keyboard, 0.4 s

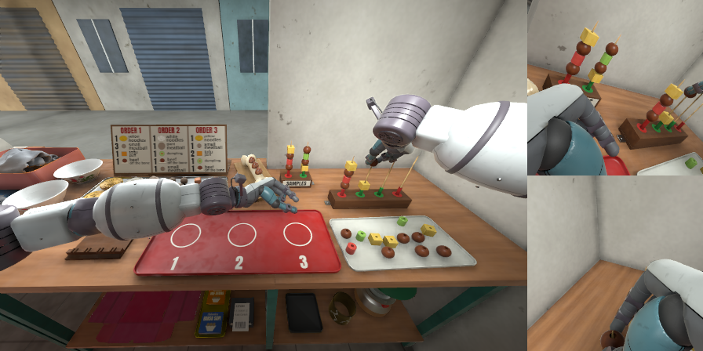R 390 298 539, -10 86 49, 98 1 19, 8, tips 22 39 153, 23 78 154, 9 56 78. L 96 399 429, 87 44 -22, -23 -3 -97, 16, tips 21 -32 153, 23 -83 155, 8 -54 92. Base. Head 10 34. Camera 506, 0 56 83, 100 0 0

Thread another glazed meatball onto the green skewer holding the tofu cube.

R> f28 w1 x8
